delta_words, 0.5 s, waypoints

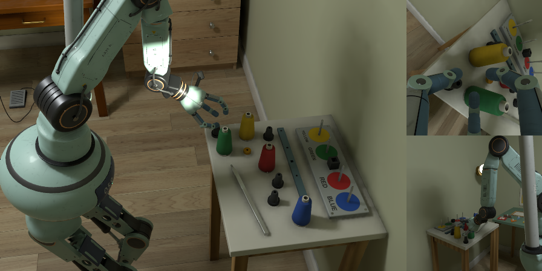R 52 1114 1201, 75 67 1, 35 -37 -86, 40, tips 0 -28 147, 24 14 147, -24 14 147. Base. Camera 1198, 0 71 71, 100 0 0

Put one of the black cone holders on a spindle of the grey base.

R left 2 down 47 near 1 close 1i500500500m500500500 B500500500
